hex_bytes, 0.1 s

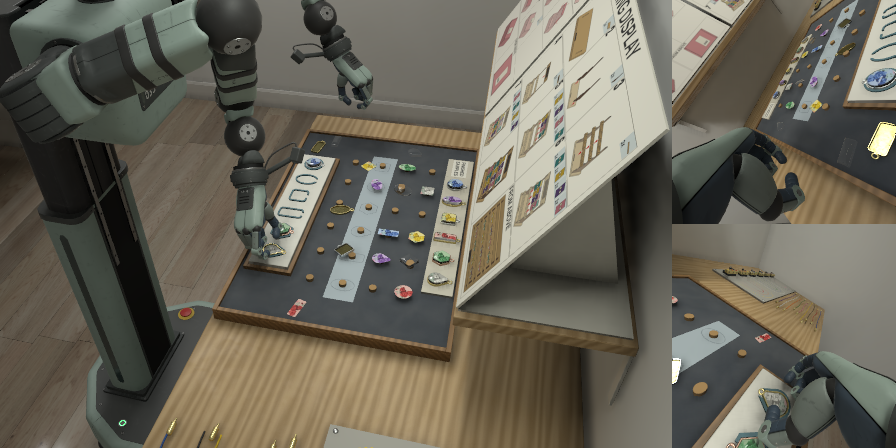R -132 760 822, 33 94 -9, -28 1 -96, 21, tips 14 16 90, 14 62 92, 5 37 62, -8 34 55. L 22 722 1235, 0 100 1, -80 0 61, 7, tips 15 -25 91, 15 -54 92, 5 -36 63, -8 -34 55. Base. Camera 805, -2 65 76, 100 3 0

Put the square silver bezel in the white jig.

8B279E8247CA7CC929BD1800800800800800800800800800800800800800800800800800800E7A800800800800800800800800800800800800800800800
